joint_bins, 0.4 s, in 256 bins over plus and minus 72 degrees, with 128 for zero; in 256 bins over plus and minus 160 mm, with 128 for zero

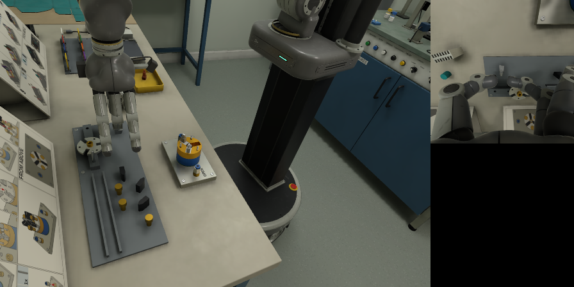R joints 11 46 23 88 -37 59 -74, 672 45 905, 0 0 -100, 24 97 0, 17, tips 0 -21 158, 30 123 158, 0 19 160, -30 125 157. Torso joints 775. Base. Camera 841 601 1357, -51 -55 -66, -81 56 16

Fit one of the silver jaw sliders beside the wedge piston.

128 129 128 127 128 128 128 28 128 128 128 128 128 128 128 128 128 128 128 128 128 128 128 128
